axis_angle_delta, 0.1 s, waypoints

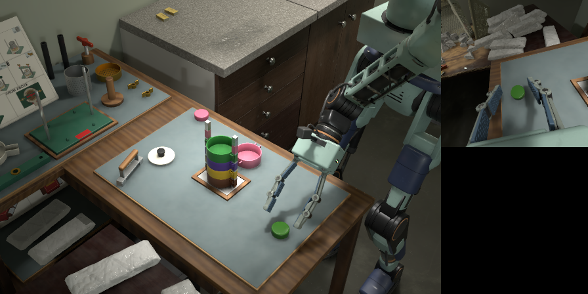R 544 104 73, 76 16 -63, 20 -98 0, 68. Base. Camera 1164 635 955, -48 -59 -65, -78 63 0

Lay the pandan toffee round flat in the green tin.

position: 0.4 0.0 -1.9; rotation: -0.12 0.15 0.98 0.5
base: 0.0 0.0 0.0
